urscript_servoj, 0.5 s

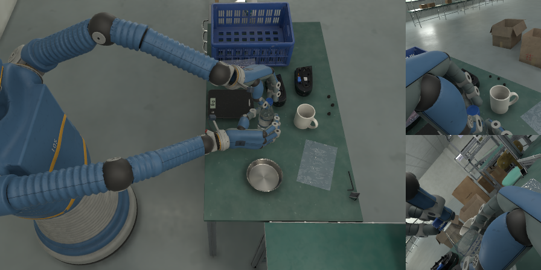R joints 96 -8 39 53 -2 35 46, 1007 186 857, 52 83 -19, 85 -53 1, 53, tips 27 36 197, 37 114 200, 8 114 199, -22 113 193. L joints 125 -6 14 56 -58 -42 108, 1008 192 961, 39 -18 -90, -56 -82 -8, 22, tips 27 -49 198, 42 -94 199, 11 -98 199, -19 -67 92. Torso joints 92. Camera 796 -665 2124, -4 51 -86, 100 2 -4
servoj([1.6690, -0.1421, 0.6820, 0.9190, -0.0400, 0.6079, 0.8013]) # right
rq_move(168) # right
set_thumb([0.027, 0.036, 0.197]) # right
set_index([0.037, 0.114, 0.200]) # right
set_middle([0.008, 0.114, 0.199]) # right
set_ring([-0.022, 0.113, 0.193]) # right
servoj([2.1761, -0.0963, 0.2365, 0.9717, -1.0167, -0.7393, 1.8932]) # left
rq_move(219) # left
set_thumb([0.027, -0.049, 0.198]) # left
set_index([0.042, -0.094, 0.199]) # left
set_middle([0.011, -0.098, 0.199]) # left
set_ring([-0.019, -0.067, 0.092]) # left
set_torso([0.092])

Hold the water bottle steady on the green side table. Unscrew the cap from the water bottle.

servoj([1.6698, -0.1434, 0.6797, 0.9232, -0.0286, 0.6104, 0.7955]) # right
rq_move(192) # right
set_thumb([0.027, 0.070, 0.188]) # right
set_index([0.037, 0.094, 0.195]) # right
set_middle([0.007, 0.104, 0.196]) # right
set_ring([-0.021, 0.108, 0.192]) # right
servoj([2.0246, -0.2257, 0.1807, 0.6386, -0.9189, -1.1173, 2.0075]) # left
rq_move(245) # left
set_thumb([0.028, -0.060, 0.195]) # left
set_index([0.041, -0.089, 0.198]) # left
set_middle([0.011, -0.092, 0.197]) # left
set_ring([-0.019, -0.069, 0.090]) # left
